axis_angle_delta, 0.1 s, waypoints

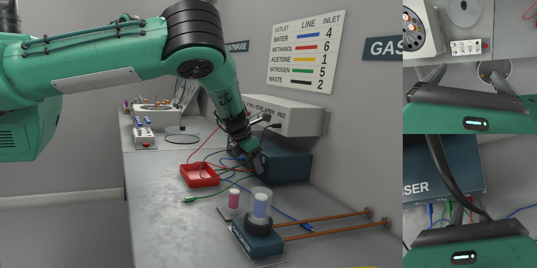R 741 -128 57, 50 1 -87, 0 -100 -1, 32. L 402 397 309, 10 -2 -99, -25 -97 0, 110. Base. Camera 316 -828 360, 31 92 -25, 95 -30 6

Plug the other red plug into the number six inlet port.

right position: -1.3 1.8 2.2; rotation: 0.08 0.98 -0.21 0.2
left position: 0.1 0.0 0.0; rotation: 0.21 0.97 -0.15 0.2
base: 0.0 0.0 0.0
